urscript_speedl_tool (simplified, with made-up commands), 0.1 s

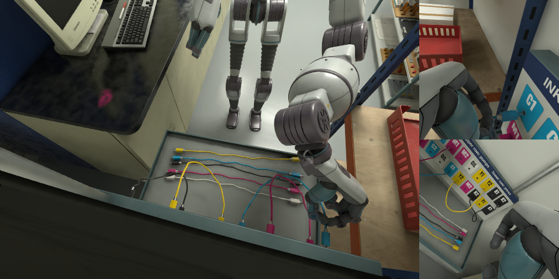R -62 406 513, -31 95 0, -25 -8 -97, 17, tips 24 32 134, 25 84 135, 9 54 93. L 233 539 53, -16 81 -57, -98 -6 20, 0, tips 25 -50 134, 28 -66 137, 9 -56 79. Base. Camera 1539, -7 88 46, 100 7 0

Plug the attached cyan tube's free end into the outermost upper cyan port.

right: speedl(in_tool([0.000, 0.000, 0.000, 0.00, 0.00, 0.00]), a=5)
right: rq_move(219)
right: set_thumb([0.000, 0.000, 0.000])
right: set_index([0.000, 0.000, 0.000])
right: set_middle([0.000, 0.000, 0.000])
left: speedl(in_tool([0.013, -0.011, 0.013, 0.00, 0.00, 0.00]), a=5)
left: rq_move(255)
left: set_thumb([-0.010, 0.030, 0.030])
left: set_index([-0.010, -0.030, 0.030])
left: set_middle([0.000, -0.010, -0.012])
set_base([0.000, 0.000, 0.00])
